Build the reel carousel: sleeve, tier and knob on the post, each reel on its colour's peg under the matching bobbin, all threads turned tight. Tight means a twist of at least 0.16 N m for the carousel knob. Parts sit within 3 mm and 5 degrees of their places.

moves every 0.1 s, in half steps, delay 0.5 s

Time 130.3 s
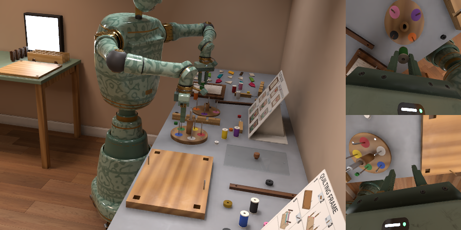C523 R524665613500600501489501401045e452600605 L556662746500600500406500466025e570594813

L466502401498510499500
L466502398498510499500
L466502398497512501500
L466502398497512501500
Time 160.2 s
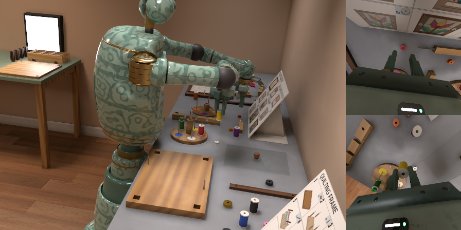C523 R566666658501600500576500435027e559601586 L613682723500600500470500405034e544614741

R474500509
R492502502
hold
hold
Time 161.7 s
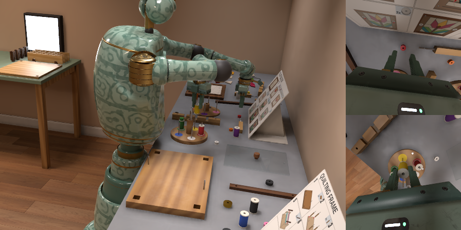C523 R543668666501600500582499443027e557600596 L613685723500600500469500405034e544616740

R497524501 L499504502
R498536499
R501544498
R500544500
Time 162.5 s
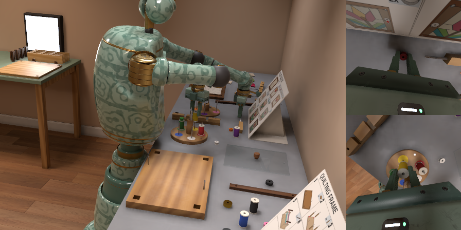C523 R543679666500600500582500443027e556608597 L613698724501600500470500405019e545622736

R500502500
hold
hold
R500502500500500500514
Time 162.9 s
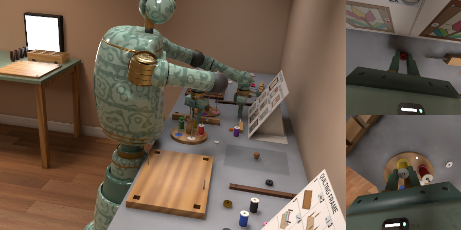C523 R543687666500600500582500443027e555614597 L613698724501600500470500405019e545622736

hold
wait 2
R500484500 L500486500
R500460500 L500462500
R500432500500502500500 L497432498499502502500
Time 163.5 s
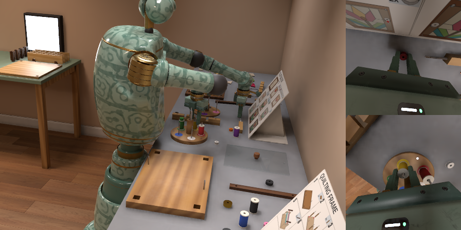C523 R543687666500600500582500443041e555614597 L613698724501600500470500405019e545622736

R497410501500506500500 L491412492499510502500
R500402490500508500500 L480410476500514500500
R502404472500510500500 L461422454499516502500
R508422447499510502500 L446444434501518503500e487466525
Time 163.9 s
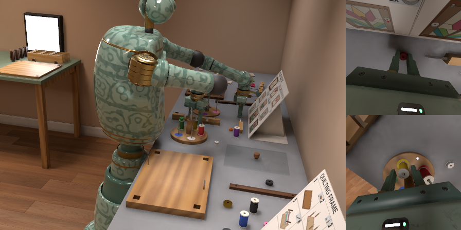C523 R543685666500600500582500443041e555611596 L613696724501600500470500405019e544620738

R511450420499510502500 L439464423501518503500
R514476403499512502500e512478406 L432480419499518502500
R516496397500512500500e506494400 L432490416499518502500
R517508395498510499500e500504398 L430496418499516502500
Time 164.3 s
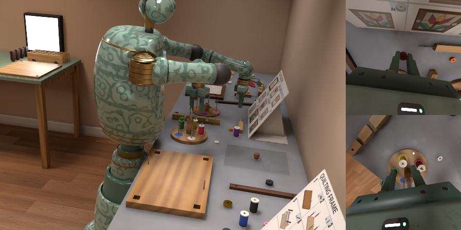C523 R543666665501600500579500439041e558596593 L610678720501600500463501407019e541612745

R516512392497510501500e492508395 L429498417499516502500
R515514394499512502500 L430496415499518502500
R515514394499512502500 L430496415501518503500
R515514394499510502500 L430496415501518503500
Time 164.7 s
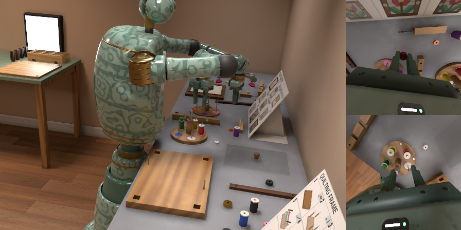C523 R546657647500600501574500433041e560590573 L597671703501600500450501413019e539608748

R515516394497510501500 L430496418499518502500
R515516394497510501500 L430496418499518502500
R515514394499512502500 L432496416499518502500
R514514393499512502500e431520406 L435498418499516502500
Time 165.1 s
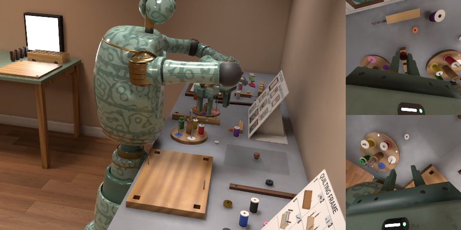C523 R550659624501600501568500427041e557592549 L581671685501600500439501420019e542608745

R514516393498510499500 L436498424500516500500
R515514394498510499500 L445496435500514500500
R514514395497510501500 L460496453499510502500
R516514397499510502500 L476500471
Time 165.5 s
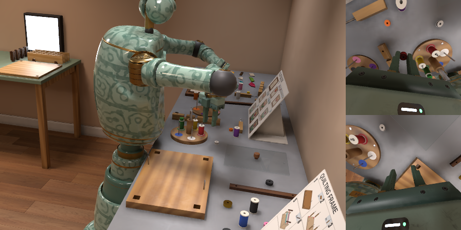C523 R554662601500600500562500422041e545594527 L566670667501600500429501429019e549609735

R516514397499512502500 L489506488
R516514397498512499500 L497506498
R516512397498510499500
R516512397498510499500 L500500500
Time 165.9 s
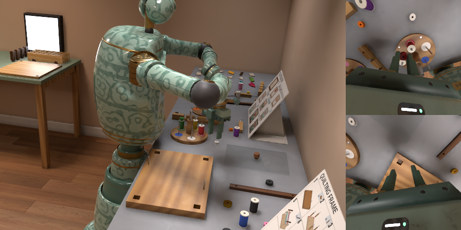C523 R558665578501600501556500417041e528598509 L553669652501600501422501438019e555608723

R514514395499512502500
R516512397499512502500
R516512397498510499500 L499500502
R515512398498510499500
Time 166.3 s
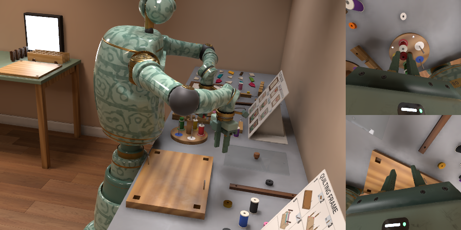C523 R561668555500600501549500413041e512599500 L551670649500600500421500438019e556609721

R515512398498510499500
R516514397498510499500
R517514398500512500500
R517516402500512500500
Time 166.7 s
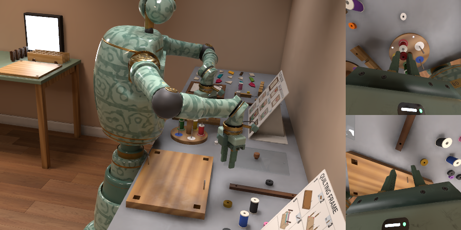C523 R565671532500600501541501409041e502600497 L551670649500600500421500438019e556609721

R515518408498510499500
R512520426498508499500
R509522448
R507520473498502499500e517500504
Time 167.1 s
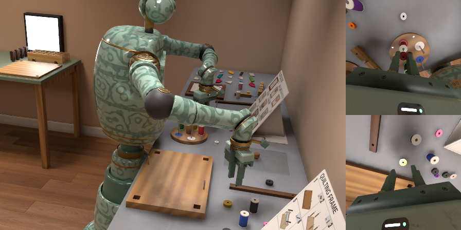C523 R569675509500600501534501406041e500600496 L551671649500600500421500438019e556609722

R504510491
R503502499
hold
R499500502
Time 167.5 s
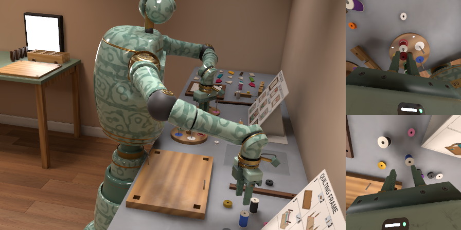C523 R572679490500600501527501404041e503602497 L551671649500600500421500438019e556609722

hold
hold
hold
hold
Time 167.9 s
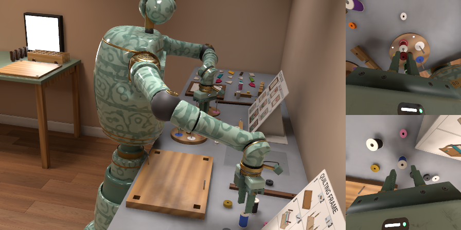C523 R572681488500600500527500404041e504602498 L551671649500600500421500438019e556609721

R505514503 L500516500
R509530504 L500530500e493530500
R508538503 L499530502
R502536501 L499522502
R498530499 L497516501
R500520500498500499481 L498516499
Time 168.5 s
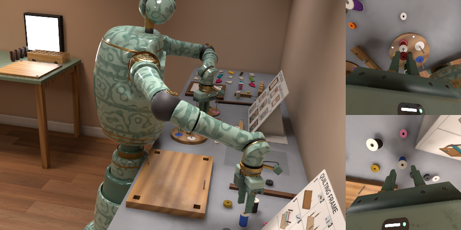C523 R573683488500600500527500404041e505602498 L551672649500600500421500438019e556610721

L500518500
R499502502500500500500 L499520502
R498500499 L499512502
hold
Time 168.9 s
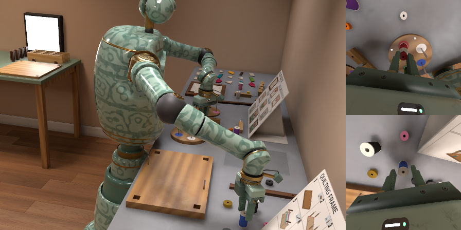C523 R574691488500600500527500404041e509605499 L551677649500600500421500438019e554615722

hold
hold
hold
hold
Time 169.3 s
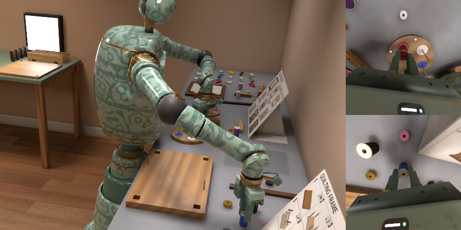C523 R574692488500600500527500404027e509605500 L551681649500600500421500438019e554618721

L498500499500500500514
hold
L500500500
hold
R500486500 L499488504
R500462500 L500470507
R499434504500498500500 L500460524
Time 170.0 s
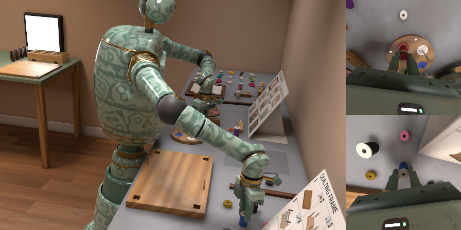C523 R574692488500600500527500404027e509605500 L551681649500600500421500438033e554618721

R496414509500494500500 L501464554500496500500
R494410530500490500500 L502474577500492500500
R491422559502488501500 L501484586500492500500
R487444581502488501500 L502492582500492500500e449496574
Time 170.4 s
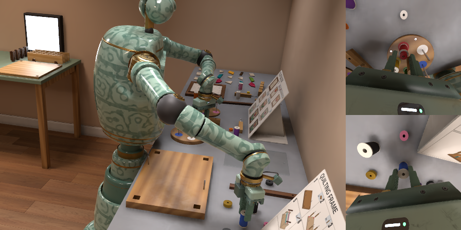C523 R574688488500600500527500404027e508604499 L551678650500600500421500438033e554616722

R486464595502488501500 L503500570502492501500
R485480602502486501500 L502510553502494501500
R484490603502486501500 L501514530
R483496605502488501500 L500512514
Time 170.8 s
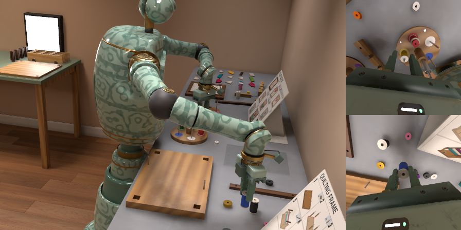C523 R573670495501600500533500406027e501599497 L552672665500600500424500435033e547610737

R483498605502488501500
R484496608502488501500e535494510
R484496608502488501500
R483498605502486501500
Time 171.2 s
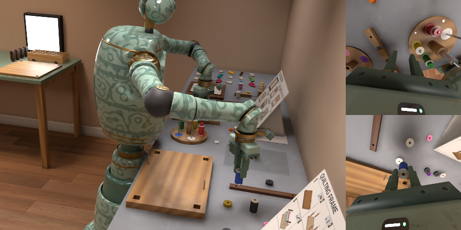C523 R569665516501600500542499409027e500598496 L553674677500600500427500432033e539611748

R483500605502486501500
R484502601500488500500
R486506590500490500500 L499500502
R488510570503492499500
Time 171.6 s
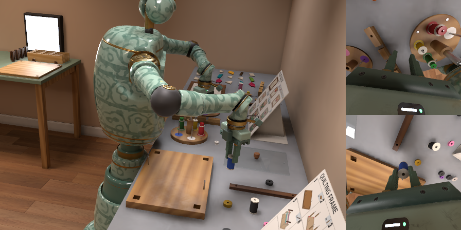C523 R566664539500600500550499413027e506598498 L553674677500600500427500432033e538611748

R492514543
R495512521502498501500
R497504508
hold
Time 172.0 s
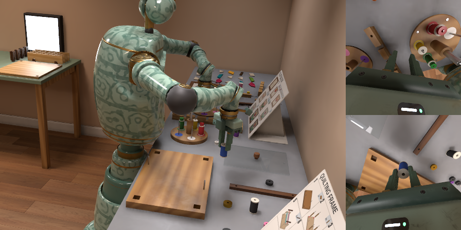C523 R562665561500600499558499419025e519598504 L553675677500600500427500432033e538611748

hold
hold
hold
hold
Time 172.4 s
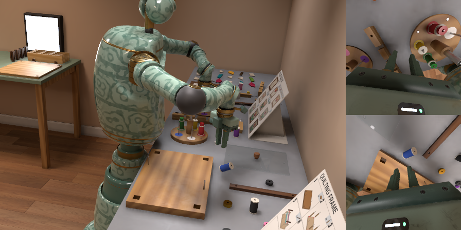C523 R561667567500600500560500420022e523599506 L553675677500600500427500432033e538611748

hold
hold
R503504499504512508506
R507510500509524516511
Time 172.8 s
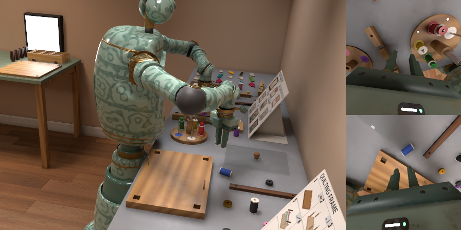C523 R561667567500600500560500420022e523599506 L553675677500600500427500432033e538611748

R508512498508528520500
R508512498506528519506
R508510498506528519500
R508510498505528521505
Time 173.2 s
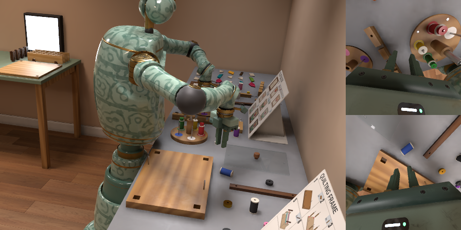C523 R561667567497600502557503418028e523599506 L552675677500600500427500432033e538611748

R508510498505528521500
R508510498502526521506
R508510498502526521500
R508510498501526523500
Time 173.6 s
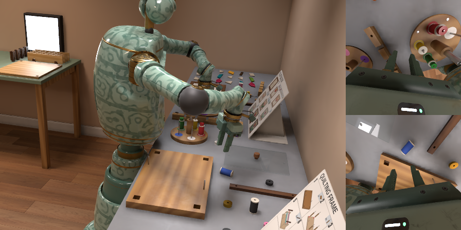C523 R564670567483598509536515408039e526600508 L553675677500600500427500432033e538611748

R508510498501526523500
R508510498500526522500
R508510498498524523500
R508510498497524525500
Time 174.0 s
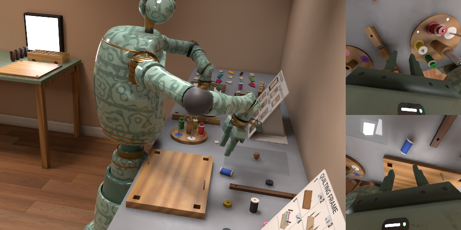C523 R566672566470594517513521403050e529601510 L553675677500600500427500432033e538611748

R508510498497524525500
R508510498497524525500
R507510500495522525500
R507510500495522525500
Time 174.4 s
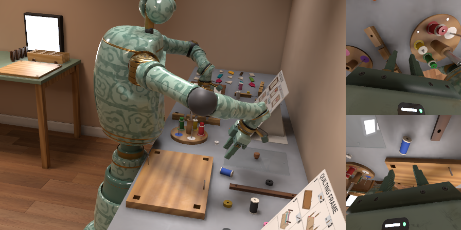C523 R568675566457587524490522403050e534603514 L553675677500600500427500432033e538611748

R507510500493522527500e518534527
R507510500493520527500e503570524
R507514497492514521500e491584523
R503518495494510515500e491576523
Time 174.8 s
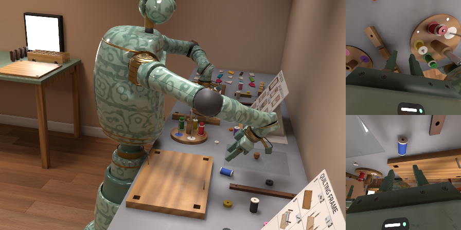C523 R570677566446578530469515406050e539605520 L553675677500600500427500432033e538611748

R499518497497506508500e493548517
R498512499
R500504500
R499502502500500500500
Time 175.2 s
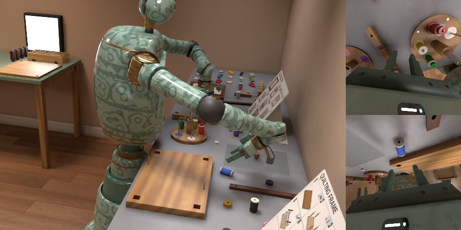C523 R572680566436568536454503411050e541618526 L553675677500600500427500432033e538611748

hold
hold
hold
hold
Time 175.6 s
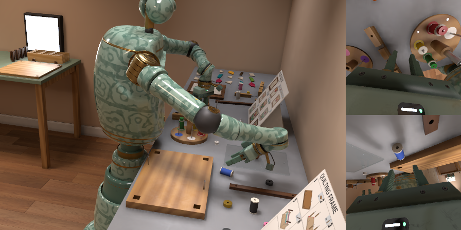C523 R572682565435566537451500413050e540624528 L553675677500600500427500432033e538611748

hold
R499522502
R498544503500502500500
R498554503
R499552502
R499542502
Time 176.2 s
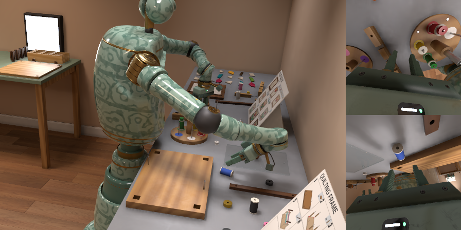C523 R572683566434566537451500413050e540624528 L553675677500600500427500432033e538611748

R497530501
R500514500
R498504499
hold
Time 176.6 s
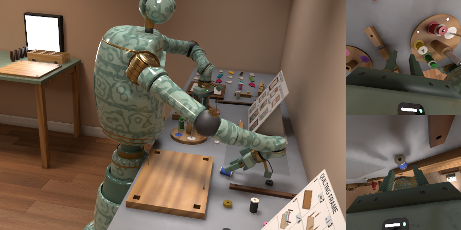C523 R572693566435566538450500413050e541630533 L553675677500600500427500432033e538611748

R500500500500502500472
hold
hold
hold
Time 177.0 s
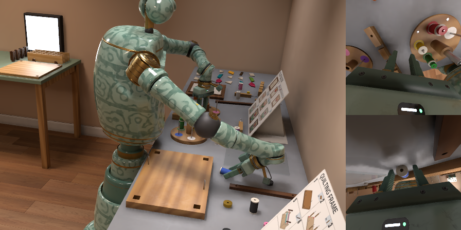C523 R571698566435566538450500413050e541632536 L553675677500600500427500432033e538611748

R498496499498498496500
R500478500492498487500
R500462500487500476500
R500460500483500471500
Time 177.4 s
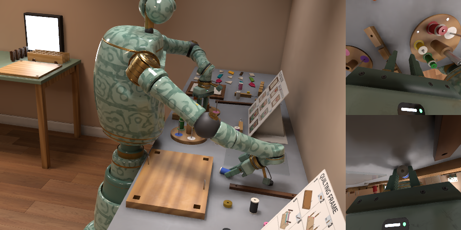C523 R572698566435566538449500414026e541632536 L553675677500600500427500432033e538611748

R500468500483498471500
R500480500483498471500
R500488500483500471500
R498492499486500471500
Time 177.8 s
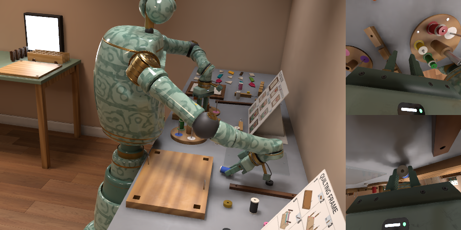C523 R572694566442574533450500413026e538629528 L553675677500600500427500432033e538611748

R498492499486498471500
R500492500483498471500
R500492500483498471500
R500494500484498470500
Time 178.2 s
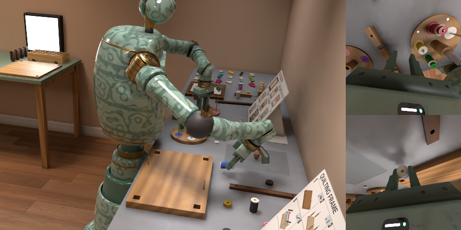C523 R572689566460589522451499413026e532625519 L553675677500600500427500432033e538611748

R500494500484498470500e480504486
R499496502483498471500
R497496501483500471500
R497496501484498470500
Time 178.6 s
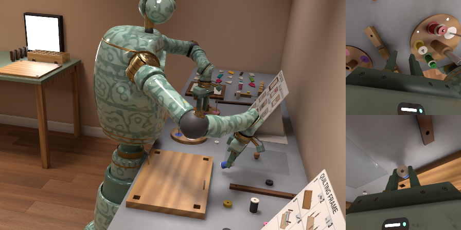C523 R572687566481598510452500412026e527623514 L553675677500600500427500432033e538611748

R499496502484498470500
R500498500484498470500
R498498499484498470500
R497498501483498469500
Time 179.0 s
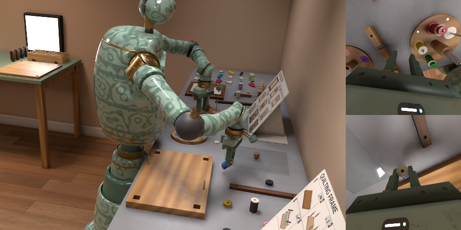C523 R572686566504600498453500412026e523624512 L553675677500600500427500432033e538611748

R497502501483498469500
R499508502484498470500
R499516502484500470500
R497520501484500470500
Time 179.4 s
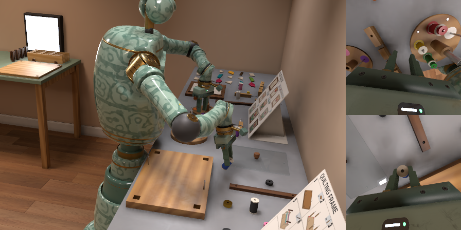C523 R572686566527595487454500411026e521625511 L553675677500600500427500432033e538611748

R497520501486498471500
R499516502491498482500
R499512502
R498510499
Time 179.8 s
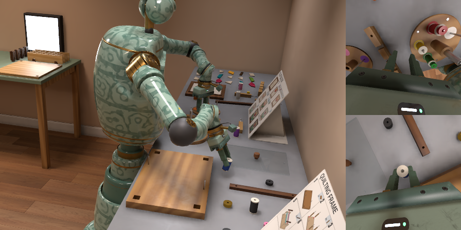C523 R571688566548584476455500411026e519631513 L553675677500600500427500432033e538611748

R498508499
hold
hold
hold
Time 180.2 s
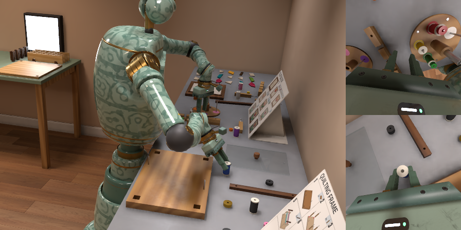C523 R571692567559575470455500411026e517636515 L553675677500600500427500432033e538611748

R497502501500500500515
hold
hold
hold
R500488500
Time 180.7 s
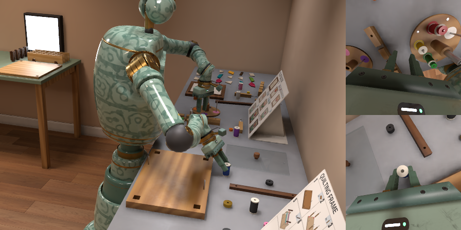C523 R571692567559575470455500411026e517636515 L553675677500600500427500432033e538611748

R503466499
R504460498498496503500
R504470498498492506500
R503482499496486509500
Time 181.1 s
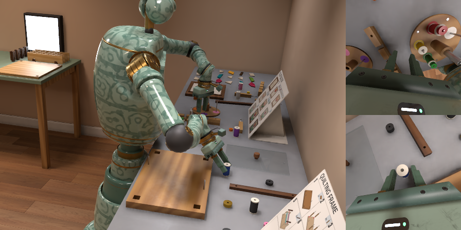C523 R571693567560575470455500411041e517636515 L553675677500600500427500432033e538611748

R502490501493478514500e510472490
R500496500492474519500
R499498502492472521500
R499496502494472523500
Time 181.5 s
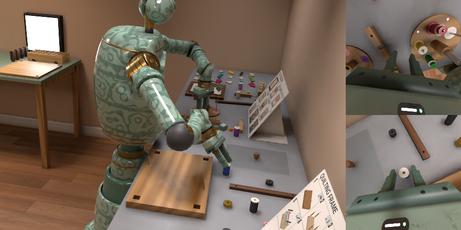C523 R572686566559576472458499409041e517634513 L553675677500600500427500432033e538611748

R499496502495472521500
R499496502497472522500
R497496501497474522500
R497496501498474523500
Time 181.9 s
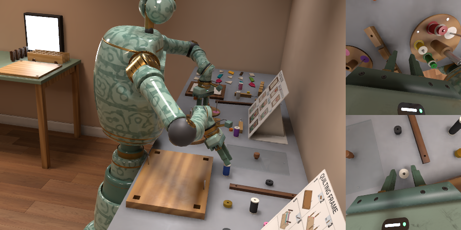C523 R572685567553582478477489403041e519628511 L553675677500600500427500432033e538611748

R497496501498474523500
R496496502500474524500
R496496502500476524500
R497494501502476526500
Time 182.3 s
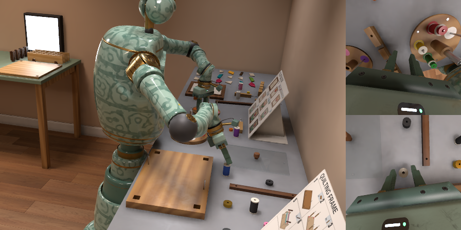C523 R571684567543589485501483401041e519623509 L553675677500600500427500432033e538611748

R496496499502476526500
R496496499502476526500
R496496499503476527500
R497492501505480525500
